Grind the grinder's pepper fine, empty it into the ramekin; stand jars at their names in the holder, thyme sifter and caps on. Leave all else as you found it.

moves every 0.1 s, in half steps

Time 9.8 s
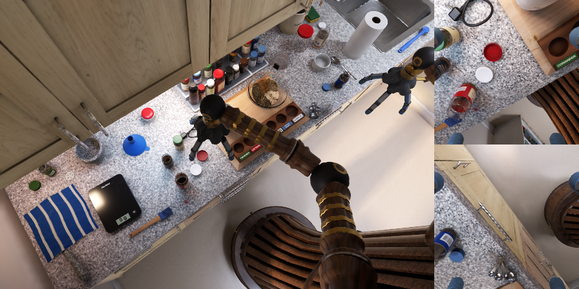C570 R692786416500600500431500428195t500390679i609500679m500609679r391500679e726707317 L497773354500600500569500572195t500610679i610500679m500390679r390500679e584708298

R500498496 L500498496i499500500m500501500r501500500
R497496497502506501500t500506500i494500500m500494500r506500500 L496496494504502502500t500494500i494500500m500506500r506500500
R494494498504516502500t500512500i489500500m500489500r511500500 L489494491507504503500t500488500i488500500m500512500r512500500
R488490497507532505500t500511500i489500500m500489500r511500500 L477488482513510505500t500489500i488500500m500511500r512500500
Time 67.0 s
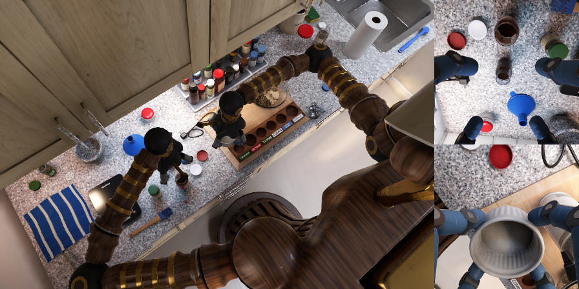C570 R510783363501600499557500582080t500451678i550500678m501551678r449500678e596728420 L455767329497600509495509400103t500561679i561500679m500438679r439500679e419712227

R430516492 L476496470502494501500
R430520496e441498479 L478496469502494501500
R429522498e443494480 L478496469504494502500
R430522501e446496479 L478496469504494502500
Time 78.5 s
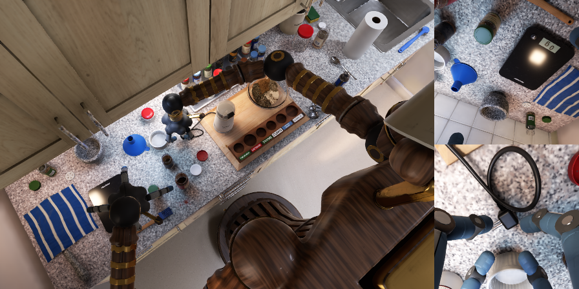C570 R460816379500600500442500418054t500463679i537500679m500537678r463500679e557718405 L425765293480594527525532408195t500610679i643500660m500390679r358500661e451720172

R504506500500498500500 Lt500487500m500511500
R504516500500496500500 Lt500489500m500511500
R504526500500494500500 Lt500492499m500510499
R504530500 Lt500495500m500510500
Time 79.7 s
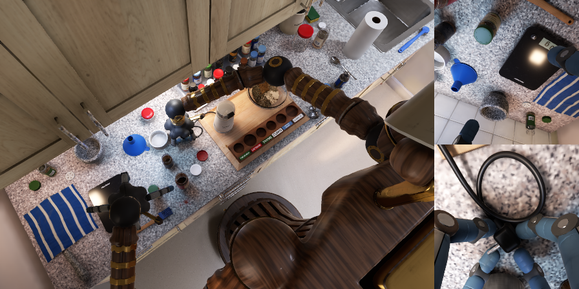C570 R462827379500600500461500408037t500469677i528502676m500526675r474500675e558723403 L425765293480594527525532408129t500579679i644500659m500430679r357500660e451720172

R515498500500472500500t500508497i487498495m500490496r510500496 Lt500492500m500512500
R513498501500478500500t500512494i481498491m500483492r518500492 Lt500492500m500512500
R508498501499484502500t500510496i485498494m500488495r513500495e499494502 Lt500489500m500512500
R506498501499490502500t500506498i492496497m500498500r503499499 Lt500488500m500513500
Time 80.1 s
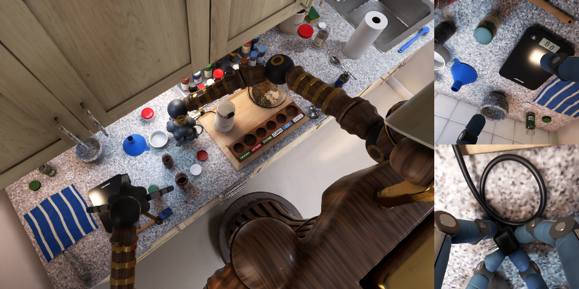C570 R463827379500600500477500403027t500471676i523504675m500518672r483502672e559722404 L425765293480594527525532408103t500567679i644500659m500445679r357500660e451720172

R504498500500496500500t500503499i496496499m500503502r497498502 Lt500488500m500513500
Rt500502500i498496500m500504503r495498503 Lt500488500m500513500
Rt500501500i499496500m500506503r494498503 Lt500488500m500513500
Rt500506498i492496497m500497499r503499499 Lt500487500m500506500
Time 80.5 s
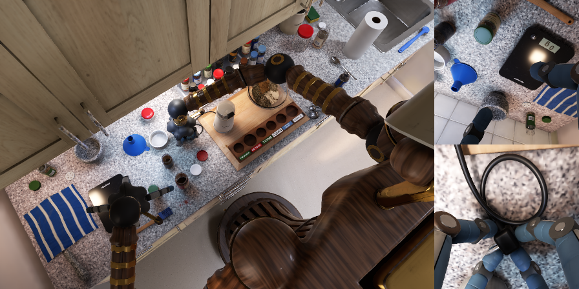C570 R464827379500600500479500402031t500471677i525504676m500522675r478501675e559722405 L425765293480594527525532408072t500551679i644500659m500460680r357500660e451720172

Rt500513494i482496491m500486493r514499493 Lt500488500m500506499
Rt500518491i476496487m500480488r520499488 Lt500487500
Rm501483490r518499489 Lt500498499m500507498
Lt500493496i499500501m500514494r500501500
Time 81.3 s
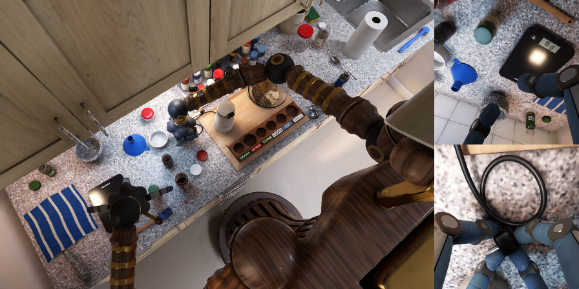C570 R464827379500600500479500402026t500472677i522504676m499518673r483502673e559722405 L425765293480594527525532408033t500529676i641500662m500477674r360500662e451720172

Lt500503502i505500496m500495503r495500495
L504498502501502503500t500507504m500487506r496500497
R503494499 L502500512500510504500i502500498r497500497
R503490499 L500504526499524508500t500501501r495500496
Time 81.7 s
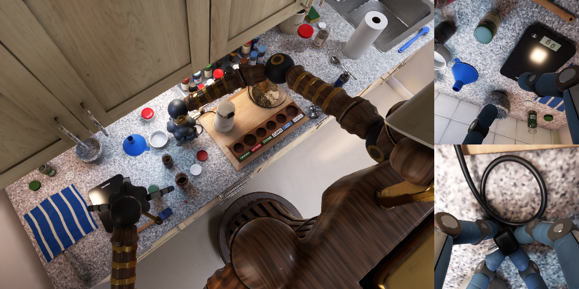C570 R464827379500600500479500402026t500472677i522504676m499518673r483502673e559722405 L425766294480594528521532408047t500534679i645500658m500468679r359500662e451720173

R504484502 L499510548499544517500r495500495e472488525
R504478502 L499516565498560525500e464486533
R502472501499502502500 L501518574497572533500r498500498e462484534
R500470500498504504500 L506520577499578539500e466482533
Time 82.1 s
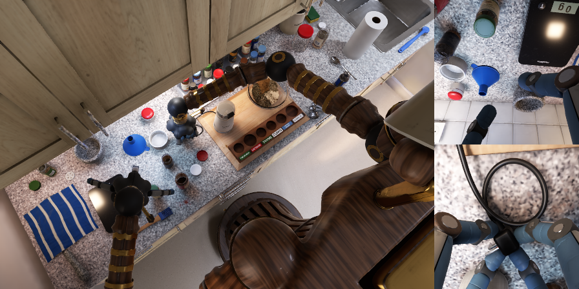C570 R463823379500600500478500402026t500472677i522504676m499518673r483502673e560720406 L423769307477591535476530408048t500534679i646500657m500466679r354500658e443717179

R495470502498512506500 L512518573500580541500
R490472504494520508500 L516516565499578543500
R486474507492528514500 L520514561497576547500
R483474508488534517500 L521514557499572549500
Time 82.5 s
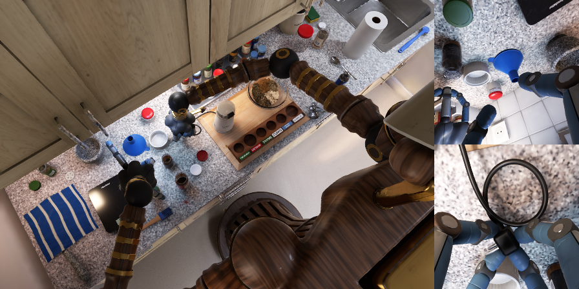C570 R460817380493600496465494407026t500472677i522504676m499518673r483502673e564720409 L426773322474584548422511438048t500534679i646500657m500466679r354500657e437712185

R485474509487538516500e527508514 L525514554500570550500
R487476510485538515500 L526514550500568552500
R492476509483538514500 L525512548499566554500
R496478509482538512500 L526512546500566556500
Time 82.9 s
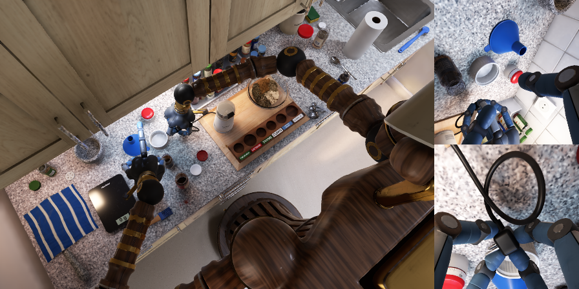C570 R457812382480597489441479422026t500472677i522504676m499518673r483502673e571722412 L430776335471574561404475485048t500534679i646500657m500466679r354500657e433707190

R497476512480538511500 L528512542500564561500
R499476513478536510500e537520509 L530512541501560564500
R503478514478534510500e537522509 L530510541500558565500
R503478514476534510500e539526506 L530512543500556565500
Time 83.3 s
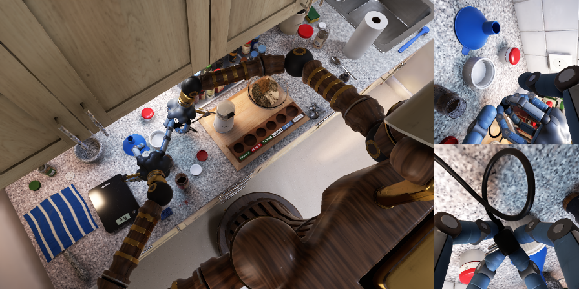C570 R455807385468593482425464445026t500472677i522504676m499518673r483502673e580727415 L435779345471560575430434526048t500534679i646500657m500466679r354500657e429706196

R504478515475532509500e540528504 L528514542501552568500
R503478519475530509500 L530514543503548571500
R501476518474530511500 L530514543504544571500
R499476517475528513500 L531514544504542571500
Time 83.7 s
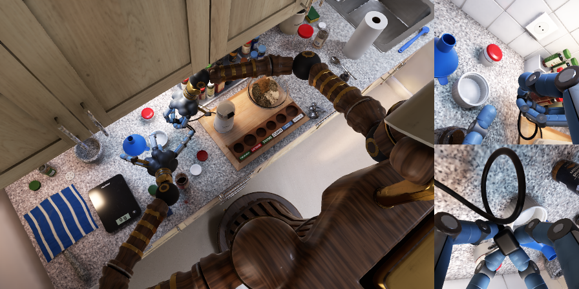C570 R455803388457586473418450473026t500472677i522504676m499518673r483502673e589733416 L441781355474544586486410542048t500534679i646500657m500466679r354500657e427712203

R498474519475524513500 L531516546504538571500
R498470519474520515500 L532516548504536571500e494542550
R497470518475518518500 L532518553505532574500
R497470516477514518500 L536520554506530572500
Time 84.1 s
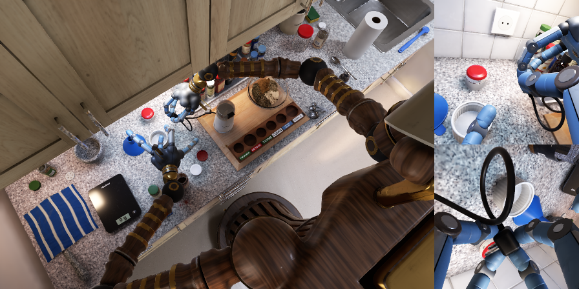C570 R453796392443575466421439497026t500472677i522504676m499518673r483502673e598741414 L447785366478528593547419535048t500534679i646500657m500466679r354500657e425720214

R498472514482510516500e522526490 L535518552506526568500
R497474512485506515500e515518491 L530514547505520559500
R499480508489502511500e507516490 L523510534504514541500
R500488504492502508500e501514492 L516506520502508525500
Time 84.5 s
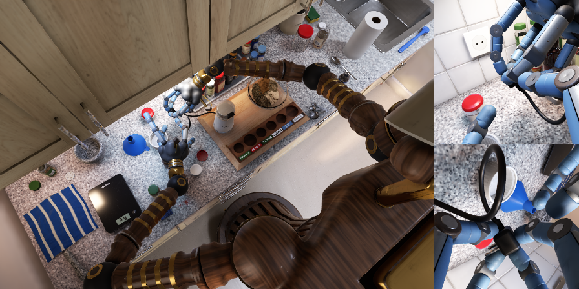C570 R452791395434564461428431508026t500472677i522504676m499518673r483502673e603746412 L454788376484516597581447522048t500534679i646500657m500466679r354500657e424725227

R501492498 L508502508502504512500
hold
hold
hold
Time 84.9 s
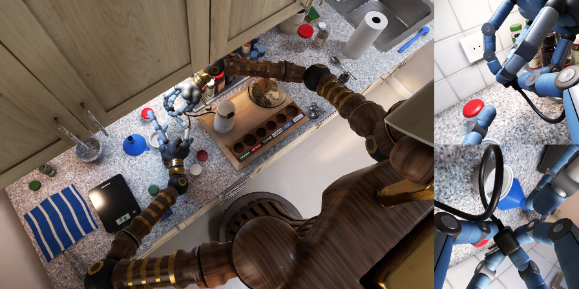C570 R452790395433563460429430509026t500472677i522504676m499518673r483502673e603747412 L454789377485515598585451521048t500534679i646500657m500466679r354500657e423726229

hold
hold
R503500499
hold
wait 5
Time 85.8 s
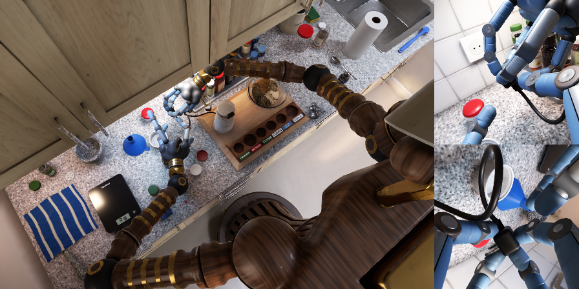C570 R452791395433563460429430509026t500472677i522504676m499518673r483502673e603747412 L454789377485515598584450521048t500534679i646500657m500466679r354500657e423726229

hold
hold
hold
hold
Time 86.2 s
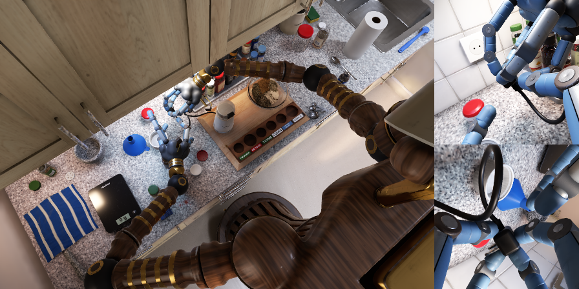C570 R452791395433563460429430509026t500472677i522504676m499518673r483502673e603747412 L454789377485515598584450521048t500534679i646500657m500466679r354500657e423726229

L502498501499502502500
L502500510
L500502520499502502500
L500504530
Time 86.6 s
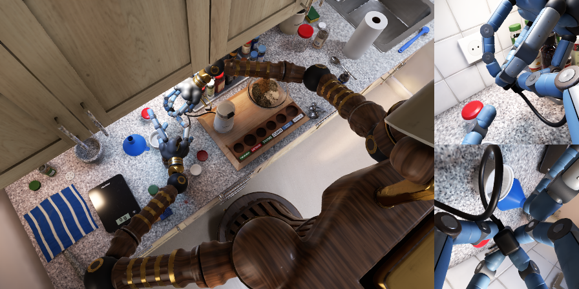C570 R452791395433563460429430509026t500472677i522504676m499518673r483502673e603747412 L454789379486515598585451520048t500534679i646500657m500466679r354500657e423725231

L498506536
L498506536
L498502534
L500502530
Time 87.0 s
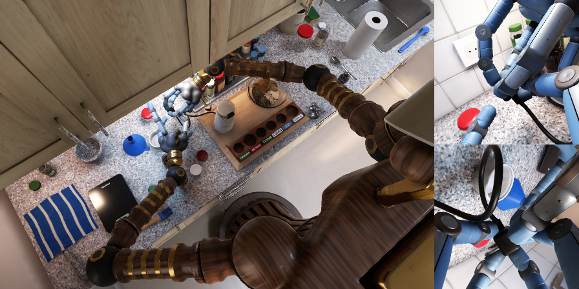C570 R451791395433563460429430509026t500472677i522504676m499518673r483502673e603747412 L453791387486515598585451520048t500534679i646500657m500466679r354500657e423727238

L499502523
L500500515
L501498509
hold
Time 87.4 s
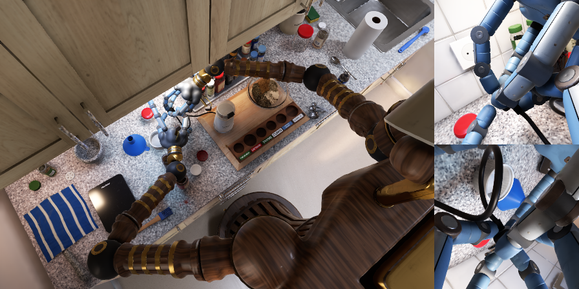C570 R452791395433563460429430509026t500472677i522504676m499518673r483502673e603747412 L452791392486515598585451520048t500534679i646500657m500466679r354500657e423728242

hold
Lt500497500m500504500
Lt500494500m500506500
Lm500506500
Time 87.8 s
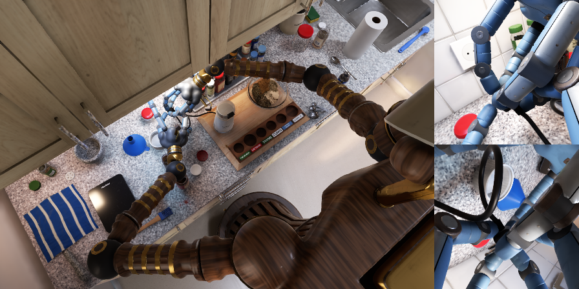C570 R452791395433563460429430509026t500472677i522504676m499518673r483502673e603747412 L452791392486515598585451520045t500532679i646500657m500468679r354500657e423728242

Lt500494500m500506500
Lt500494500m500506500
Lt500494500m500506500
Lt500494499m500507499
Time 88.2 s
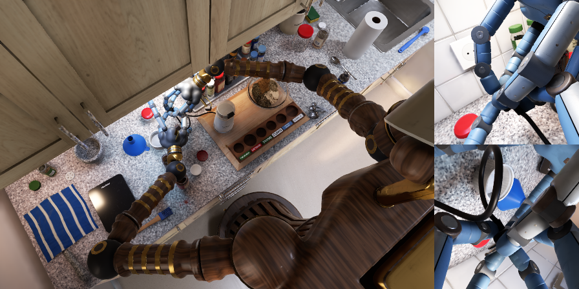C570 R452791395433563460429430509026t500472677i522504676m499518673r483502673e603747412 L452791392486515598585451520030t500524679i646500657m500475680r354500657e423728242

Lt500494499m500507499
Lt500499500m500506500
Lt500494497i499500501m500510495r501500501
Lt500482489i494500506m500526483r506500505
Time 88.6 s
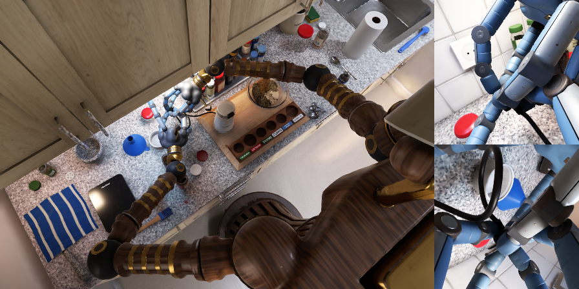C570 R452791395433563460429430509026t500472677i522504676m499518673r483502673e603747412 L452791391486515598585452520021t500521679i645500658m500480680r354500658e423728242

Lt500471480i492500506m500539469r507500506
Lt500469479i492500506m500541467r508500506
Li492500506m500542467r508500506
Li492500505r508500506
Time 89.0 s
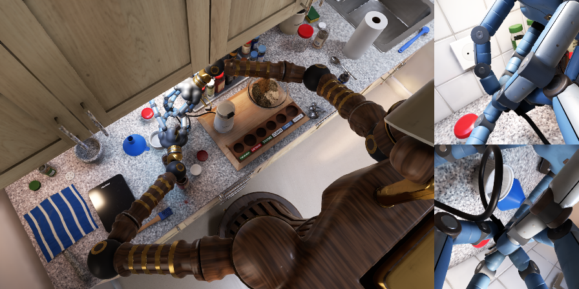C570 R452791395433563460429430509026t500472677i522504676m499518673r483502673e603747412 L452791392486515598585451520019t500520678i635500666m500481679r364500665e423728242

Li492500505r508500505
Li492500505r508500505
Li492500505r508500505
R503498499 Li492500505r508500505
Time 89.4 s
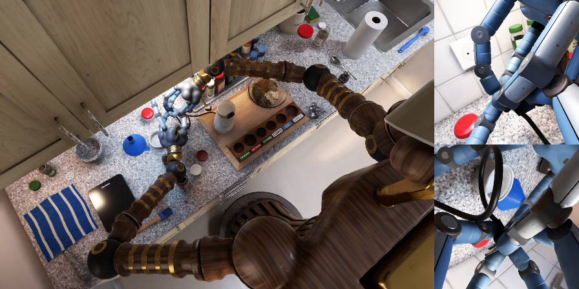C570 R452791395433563460429430509026t500472677i522504676m499518673r483502673e603747412 L452791392486515598585451520019t500520678i626500671m500481679r373500671e423728242

Rt500512494i485496491m501490494r509498494 Li491500504r509500505
Rt500500499i501496499m501506501r493498501 Li492500504r508500504
Rt500489502i516496503m501520505r479498505
Rt500487502i519496504m501523506r476498506 Lr504500502
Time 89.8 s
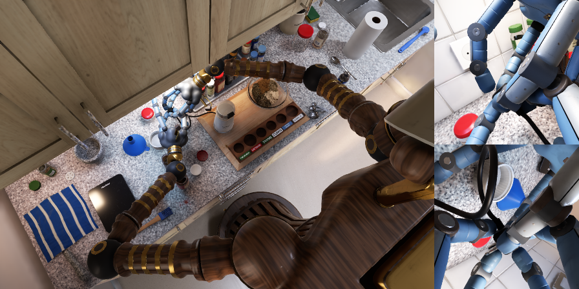C570 R451791395433563461429430509042t500466678i530501677m500529676r472500676e603747412 L452791392486515598585452520019t500520678i617500677m500481678r382500676e423728242

Rt500487502i517498503 L503498499
Rt500492501i508499501
Rt500495500i502500500r498500500
Rt500497500m500501500
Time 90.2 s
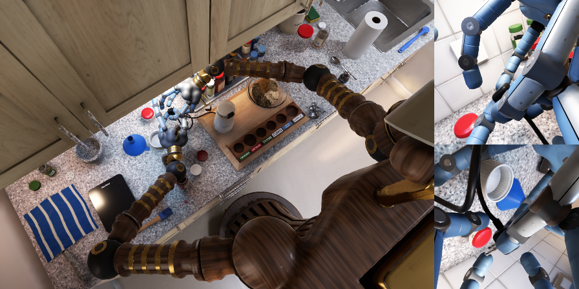C570 R451791395433563460429430509066t500456679i541500679m500541679r460500679e603747412 L452792392486515598585452520019t500520678i616500677m500481678r384500677e423728242

Rt500499500
hold
Rt500501500
Rt500502500
R504498500
R506496501t500501500
R515488506t500501500
R523478512
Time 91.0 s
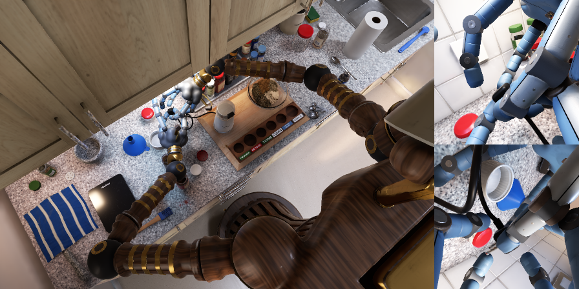C570 R453790396433563460429430509063t500458679i541500679m500541679r460500679e604747412 L452792392486515598585452520019t500520678i616500677m500481678r384500677e423728242

R532470518
R535468519
R530472515i499500500
R522480509
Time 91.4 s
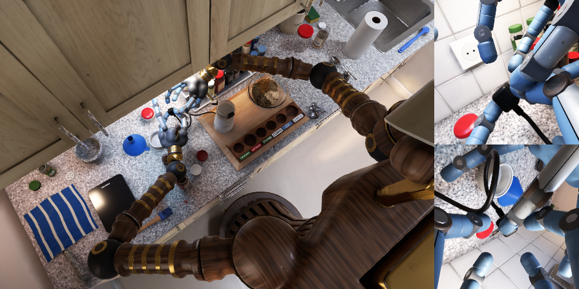C570 R459784399433563461429430510062t500459679i542501679m500541679r460500679e610746414 L452791392486515598585452520019t500520678i616500677m500481678r384500677e423728242

R511490505
R504496502
hold
hold
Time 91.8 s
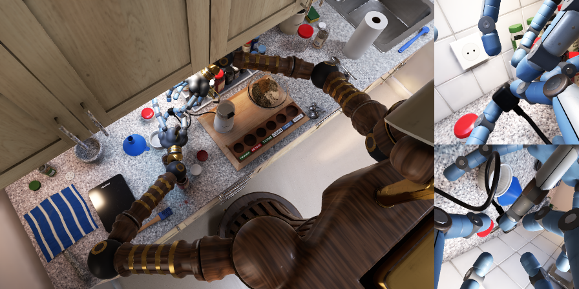C570 R460783400433563460429430509062t500459679i541500679m500541679r460500679e611745414 L452792392486515598585452520019t500520678i616500677m500481678r384500677e423728242

hold
hold
hold
R514496502t500505500i495500500m500495500r505500500e507496503 L499498497
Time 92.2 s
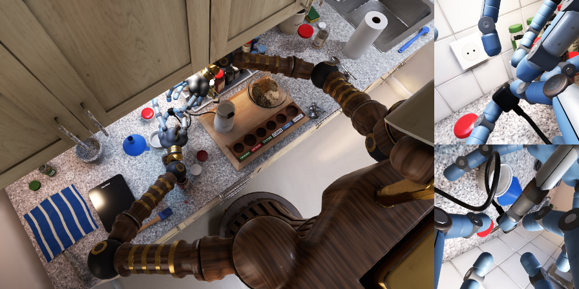C570 R460783400433563460429430509062t500459679i541500679m500541679r460500679e611745414 L452791392486515598585452520019t500520678i616500677m500481678r384500677e423728242

R530494506501498503500t500510500i489500500m500489500r510500500e523498503 L493500497
R552488516t500502499i495500498m500495498r504500498 L484500496500498500500
R572486520500498504500t500509496i486500494m500486494r514500494 L478502495499496502500
R589484525502498505500t500504500i497500500m500496500r504500500 L473504493499494502500
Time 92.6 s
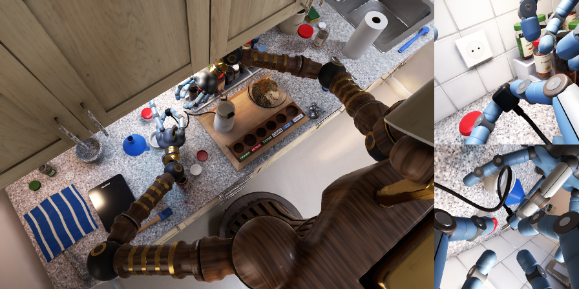C570 R470781403432562460431429508046t500466677i531500677m500532677r468500677e621746414 L448792391484515598585452521019t500520678i616500677m500481678r384500677e423727241

R599482527501496507500t500501501m500500502r500500502e585512490 L466504492499494502500
R603482529502496505500t500500502i502500503m500502503r498500503e585508489 L465504491499492502500
R602482531502496505500t500504499i494500498m500494498r506500498e581508482 L464502493498492504500
R601482528503496503500t500512494i482500491m500482491r518500491e578506479 L465500496498492506500
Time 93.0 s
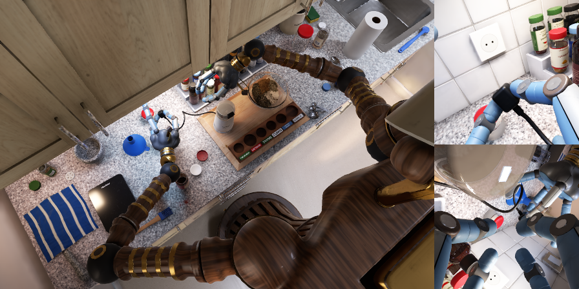C570 R491777410430559461434425506039t500470678i529500678m500529678r471500678e641749410 L440793389479516596585454526019t500520678i616500677m500481678r384500677e423727239

R599482527503496503500t500501500i498500500m500498500r501500500e574502479 L466496498497490507500
R600482525t500496502i507500503m500507503r493500503e572500479 L471494503498486506500
R600482525502498501500t500494504r490500505e570496478 L473490506498484506500
R601480523504498500500e568492477 L475492509502484505500
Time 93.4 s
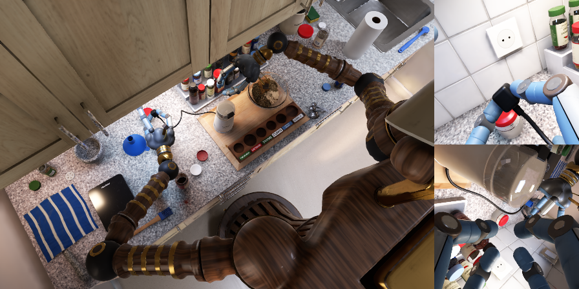C570 R513773416429559461435424503037t500471678i528500678m500528678r472500678e659750404 L433793390469516594584458535019t500520678i616500677m500481678r384500677e422726241

R600480521505498498500m500502501r498500501e566488478 L475494509505482504500
R597482517505500493500e562480481 L475500509507482505500
R593482511507502490500e561472485 L476504511508482508500
R580484501510504482500e554460497 L482506516508482512500
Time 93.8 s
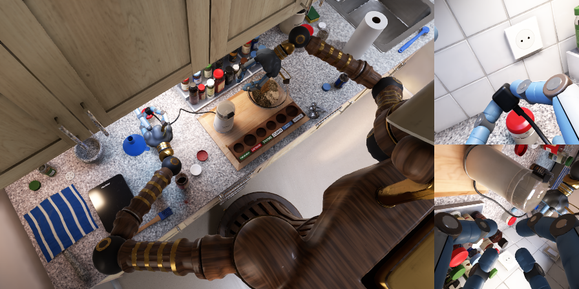C570 R534770420430563465433426500040t500470679i529500678m500530679r471500679e674747398 L427792393457511590581460544019t500520678i616500677m500481678r384500677e425732245

R559486490510506476500e538448512 L490504519507482514500
R525490478511510470500 L501502522506484518500
R493496466510512465500 L512502523502486520500
R462502456511512463500 L522500525501490522500
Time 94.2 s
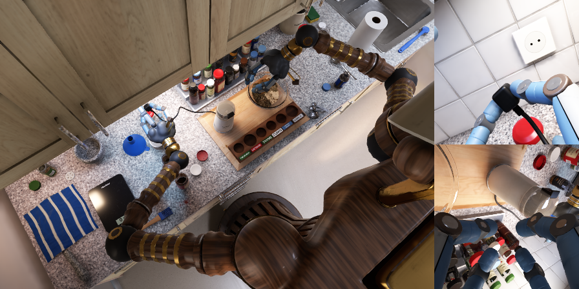C570 R541769416443579475419442501040t500470679i530500678m500530679r470500679e678735404 L426793398446501584580469552019t500520678i616500677m500481678r384500677e430741254

R441504449511512463500 L527496524500492520500
R429506448510512465500 L529496523498494519500
R426506449510512467500e365438577 L533496520498494519500
R437502454510510467500 L533494519498496519500
